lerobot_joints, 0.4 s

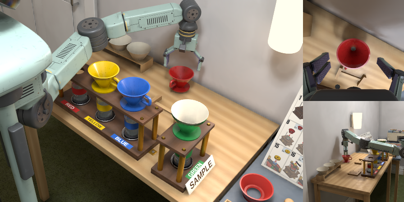R joints -21 100 85 59 84 100 116, 866 -100 106, -1 0 -100, 43 -90 0, 120. Torso joints 603. Base. Camera -180 -765 906, 62 48 -62, 65 -76 6
{"j1.pos": -21.1, "j2.pos": 100.0, "j3.pos": 84.5, "j4.pos": 58.8, "j5.pos": 83.8, "j6.pos": 100.1, "j7.pos": 115.8, "grip.pos": 100, "t1.pos": 603.2, "forward.pos": 0.0, "left.pos": 0.0, "turn_left.pos": 0.0}

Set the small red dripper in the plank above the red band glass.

{"j1.pos": -21.5, "j2.pos": 99.4, "j3.pos": 84.8, "j4.pos": 59.8, "j5.pos": 84.2, "j6.pos": 99.2, "j7.pos": 115.3, "grip.pos": 100, "t1.pos": 603.2, "forward.pos": 0.1, "left.pos": 0.0, "turn_left.pos": 0.0}
